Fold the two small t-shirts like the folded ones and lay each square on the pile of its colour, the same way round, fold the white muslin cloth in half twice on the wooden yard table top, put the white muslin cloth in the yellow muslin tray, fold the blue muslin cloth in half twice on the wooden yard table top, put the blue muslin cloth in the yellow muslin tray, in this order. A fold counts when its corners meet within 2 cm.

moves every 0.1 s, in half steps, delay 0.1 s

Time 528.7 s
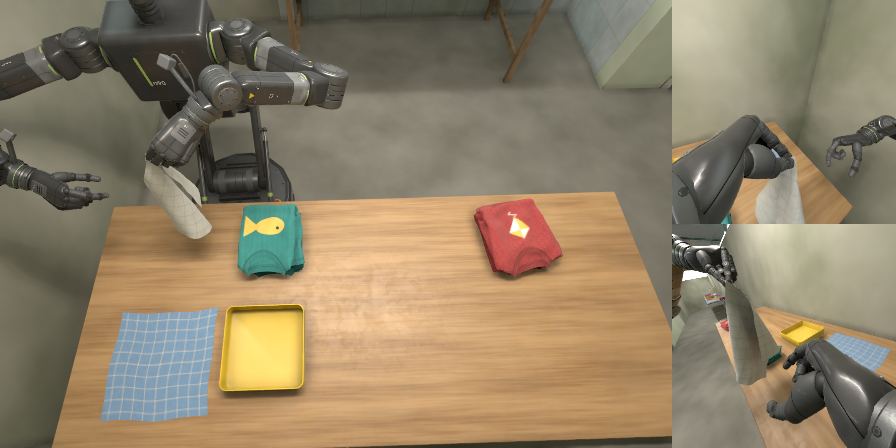C565 R347702375568562539558487420036t515512625i515581625m506543574r490540566l478540559e251681436 L400663372428569504522518596000t515459625i517449625m507455563r490457556l478458551e497673433

R500520502515518491500
R500518504515518491500
R498518504513518491500
R498518504511516493500
R500514502511514493500
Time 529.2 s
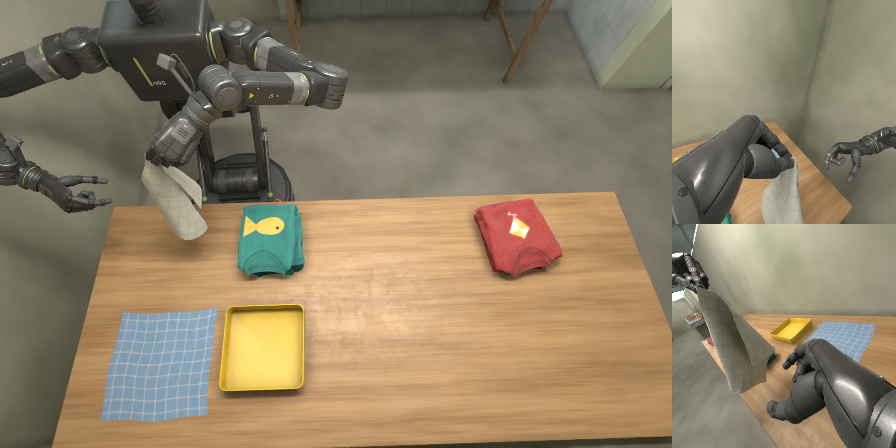C565 R347707375579551534542494410036t515512625i515581625m506543574r490540566l478540559e248683441 L400662371428569504522518596000t515459625i517449625m507455563r490457556l478458551e497673433

R500514504511514493500
R500514504509512493500
R500512504506512494500
R500506502504508496500
hold
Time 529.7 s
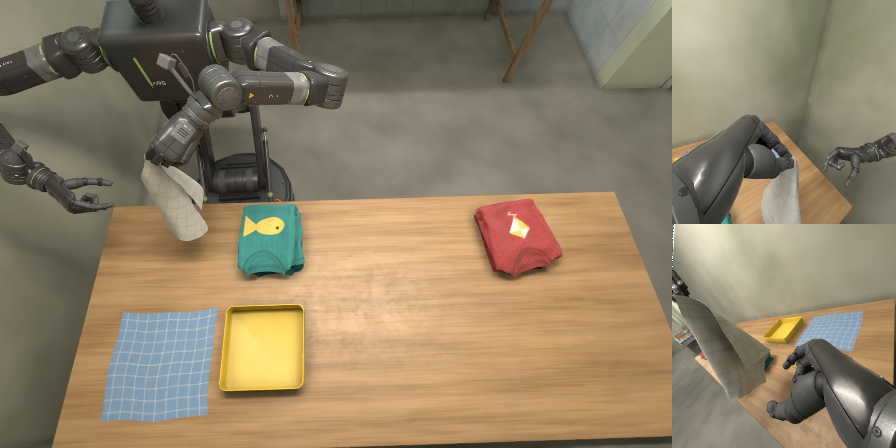C565 R347711375586543528531500405036t515512625i515581625m506543574r490540566l478540559e247684444 L400662372428569504522518596000t515459625i517449625m507455563r490457556l478458551e497673433

hold
R502498502
hold
hold
R504498502
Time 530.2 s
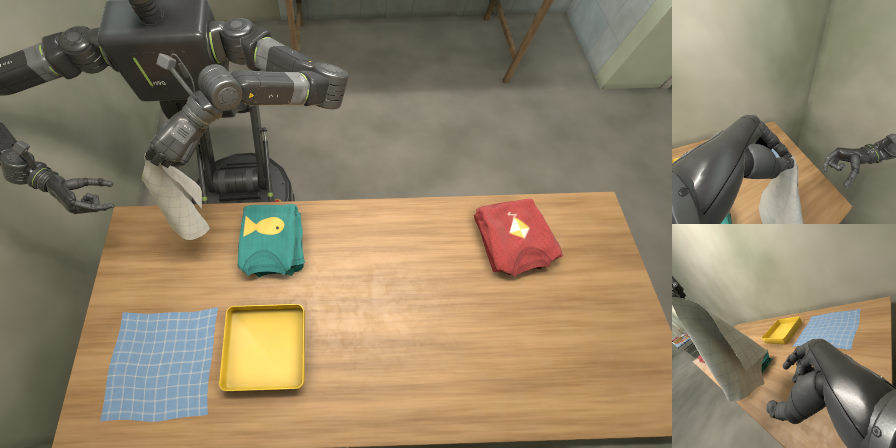C565 R346712375587542527529500404036t515512625i515581625m506543574r490540566l478540559e247685444 L400662372428569504522518596000t515459625i517449625m507455563r490457556l478458551e497673433

hold
hold
hold
hold
hold
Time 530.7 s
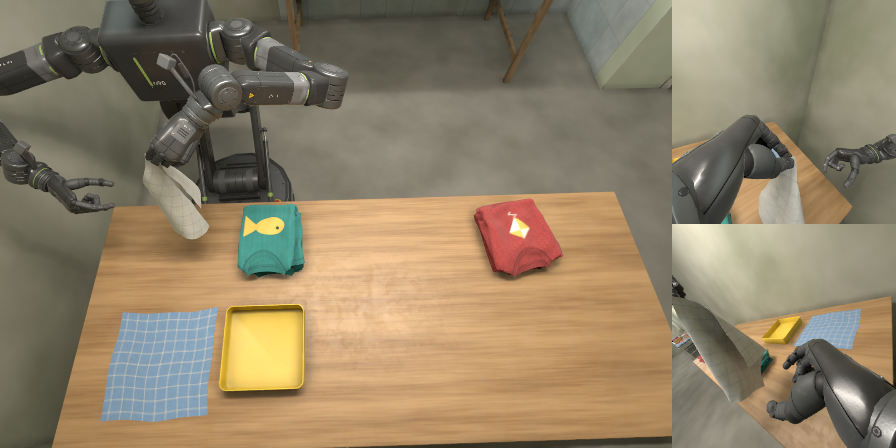C565 R347712375587542527529500404036t515512625i515581625m506543574r490540566l478540559e247685444 L400662372428569504522518596000t515459625i517449625m507455563r490457556l478458551e497673433

hold
R502498502
hold
hold
hold
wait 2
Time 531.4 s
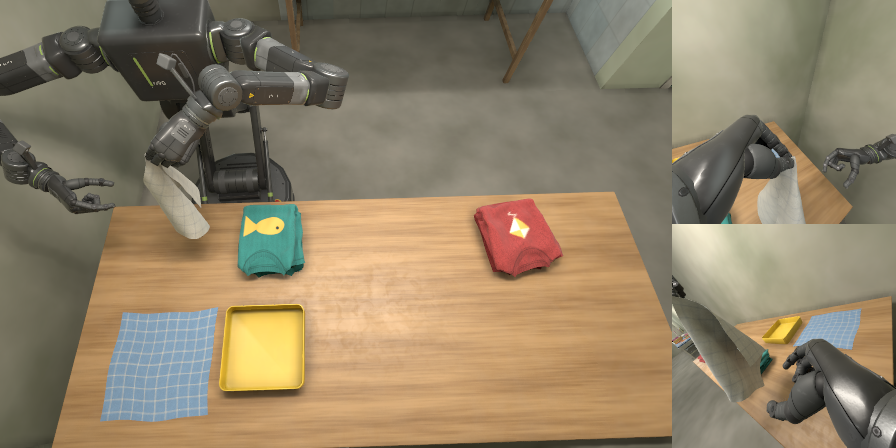C565 R347712375587542527529500404036t515512625i515581625m506543574r490540566l478540559e247685444 L400662372428569504522518596000t515459625i517449625m507455563r490457556l478458551e497673433

hold
hold
hold
hold
hold
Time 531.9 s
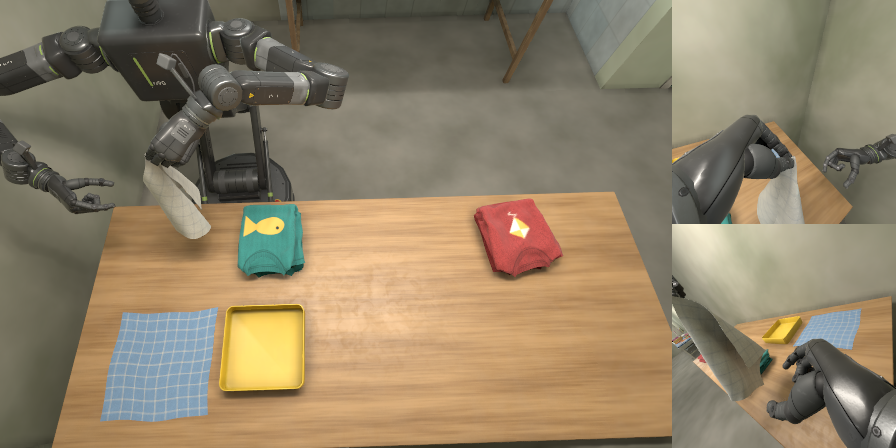C565 R347712375587542527529500404036t515512625i515581625m506543574r490540566l478540559e247685444 L400662372428569504522518596000t515459625i517449625m507455563r490457556l478458551e497673433

hold
hold
hold
hold
hold
